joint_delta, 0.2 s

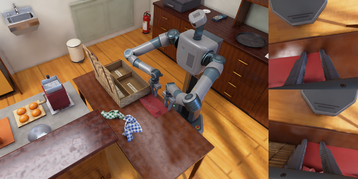R joints 65 31 -98 132 60 -89 102, 376 -101 15, 0 0 -100, -1 100 0, 35. L joints 87 23 -124 131 -117 67 -65, 378 96 15, 0 0 -100, 0 100 0, 35. Torso joints 787. Base. Camera 1255 864 1403, -39 -58 -71, -82 57 -1

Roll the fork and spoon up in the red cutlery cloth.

R497500498497495502498500 L497501498498496499499500 B500500500
